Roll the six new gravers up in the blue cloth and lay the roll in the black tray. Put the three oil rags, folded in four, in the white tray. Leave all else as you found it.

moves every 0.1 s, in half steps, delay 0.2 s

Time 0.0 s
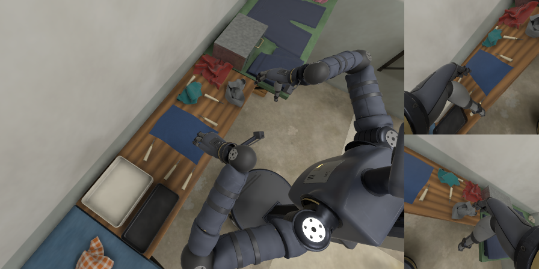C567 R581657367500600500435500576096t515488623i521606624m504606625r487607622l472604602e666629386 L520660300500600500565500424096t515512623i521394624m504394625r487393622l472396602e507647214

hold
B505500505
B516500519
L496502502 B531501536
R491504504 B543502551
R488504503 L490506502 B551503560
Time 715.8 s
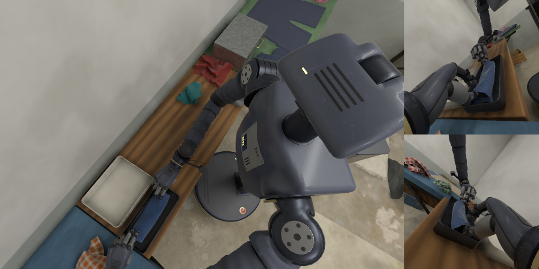C567 R470703262463575446457434438014t515532624i524561626m506562625r490540566l479539560e535686374 L447703220512580559484560422015t515468624i524439625m507438625r490460566l479461560e497638188

R505496507500502500500 L499496492500498500500
hold
R503500501
L500500500
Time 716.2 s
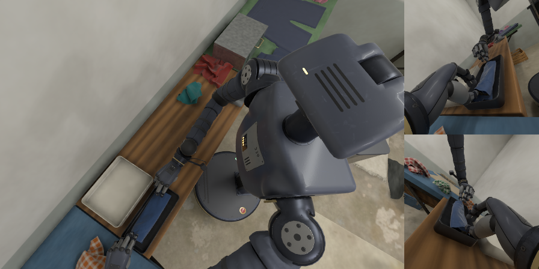C567 R471702264462575446456434439014t515532624i524561626m506562625r490540566l479539560e536686375 L446702218511580559486560421015t515468624i524439625m507438625r490460566l479461560e497638187

hold
hold
R507478512505510496500 L505480491496492502500
R515456526508520494500t500499500i500502500m500501500 L512462482494484501500i500499500m500499500e538430425
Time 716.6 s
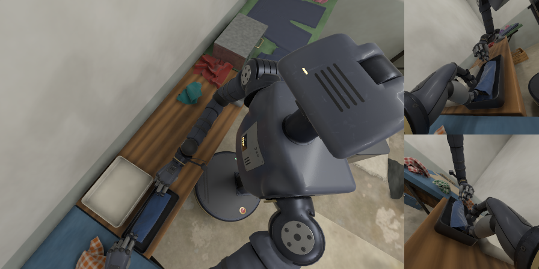C567 R471702264462575446456434439014t515532624i524561626m506562625r490540566l479539560e537686375 L446702218511580559486560422015t515468624i524439625m507438625r490460566l479461560e497638187

R518456538507524495500 L518460481494480501500
R513466546502522499500t500497500i500503500m500503500 L519466489494478501500t500502500i500498500m500498500
R501472558499520503500 L517472499494476501500
R492478567499520503500t500496500i500503500m500504500 L517474504494474501500t500503500i500497500m500498500
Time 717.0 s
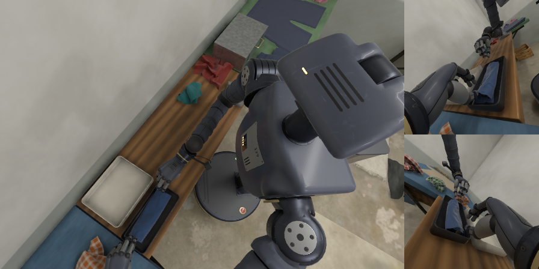C567 R474694270458579455446438443016t515531624i524563626m506562625r490540566l479539560e548688374 L449695215504582557495557418016t515468624i524438625m507438625r490460566l479461560e507625172

R486482569499520503500e538492523 L520476507496470500500i500498500
R481486567497520503500t500497500i500503500m500503500e535492520 L523476508496468500500t500503500i500497500m500497500
R477492562497522503500e536496508 L524478509496468500500t500502500
R472498562499524503500t500498500i500503500m500502500 L523478514496468500500t500503500i500498500m500497500
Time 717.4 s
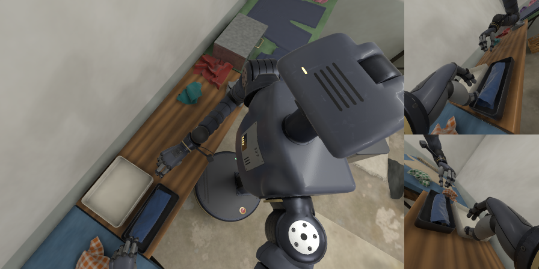C567 R471689287449577462438436454025t515527624i524566626m506567625r490540566l479539560e557687379 L453689216490585551516552416022t515472624i524435625m507435625r490460566l479461560e521617161

R464502563501526502500 L522480515496470500500
R457504566501528502500t500498500i500502500m500502500 L522484515497470499500t500502500i500498500m500498500
R452504566499528503500 L520486515497472499500i500498500
R451504564499528503500t501498500i500502500m500502500 L518486516497474499500t500503500i500497500m500498500
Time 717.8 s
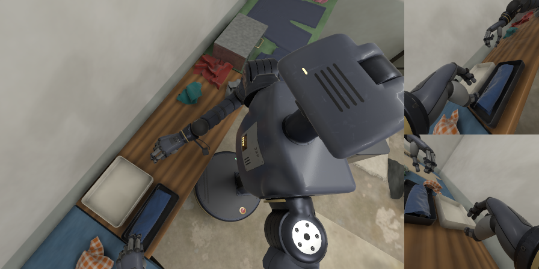C567 R464689300442576470432435465028t514526624i524569626m506569625r490540566l479539560e563687378 L457685218480587546534550420027t515474624i524433625m507432625r490460566l479461560e535613155

R453504557499526503500 L517488514497476499500
R459504550501524502500t500497500i500502500m500502500 L514492513499480498500t500503500i500497500m500497500
R466502538501518502500t500498500 L511494511499486498500
R474502526501512502500 L508496508499490498500
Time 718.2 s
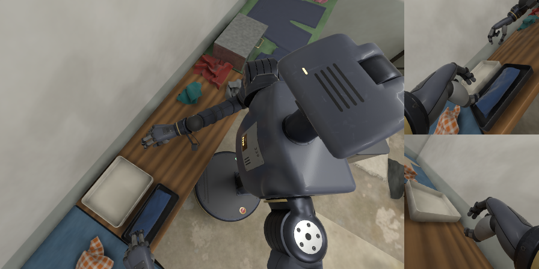C567 R453690314436575482428433480032t515524624i524571626m506571625r490540566l479539560e565689372 L461683222473588539549548427032t515477624i524430625m507430625r490460566l479461560e544613153

R487500514 L502498506500494500500
R497500503500502500500
hold
L502500499
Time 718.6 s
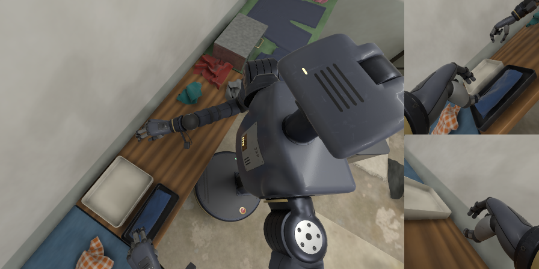C567 R448690319434574487427433485035t515522624i524572626m506572625r490540566l479539560e564690370 L462682223471588537554547431035t514478624i524428625m507428625r490460566l479461560e546613152

B500500499
B497500493
B492500481
B486500469
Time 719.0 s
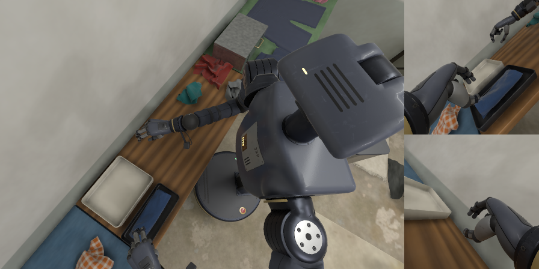C567 R448690319434574487427433486035t515522624i524572626m506572625r490540566l479539560e566690370 L462682223471588537554547430035t514478624i524428625m507428625r490460566l479461560e545613152

R504498505 L502498504 B481501460
L502498504 B476501452
B472501445
R500498500500502500500 B470501440
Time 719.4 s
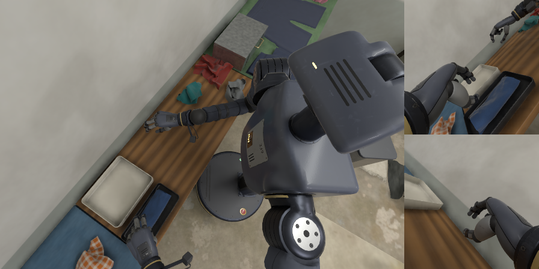C567 R460690336433574496426433495035t515522624i524572626m506572625r490540566l479539560e586690371 L461682239476588541545547424035t514478624i524428625m507428625r490460566l479461560e534613158

B469501435
B469501434
B470501435
B472501439
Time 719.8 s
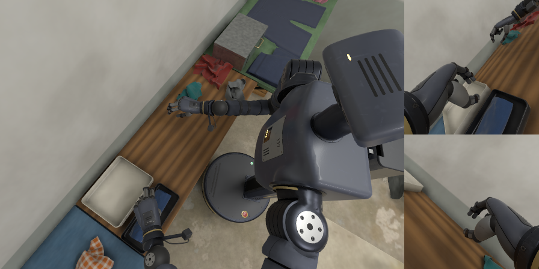C567 R486690358434574510426433512035t515522624i524572626m506572625r490540566l479539560e616690365 L467682263485588545528547416035t514478624i524428625m507428625r490460566l479461560e520613169

B476501445
B480500455
B484500466
B490500476
